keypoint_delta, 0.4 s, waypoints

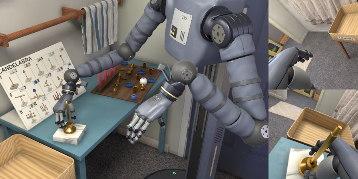R -281 816 1103, 24 95 -18, -59 0 -81, 38, tips 15 20 125, 24 73 126, 7 73 125, -10 40 65, -22 39 58. L 54 570 741, 0 100 0, 92 0 40, 96, tips 15 12 123, 21 -106 124, 4 -106 125, -13 -107 122, -28 -104 102. Base. Camera 882, 1 49 87, 100 -3 0

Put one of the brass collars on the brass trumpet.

R490497508498500496503500503t500499500i500500500m500500500r500500501l501500501 L500500500
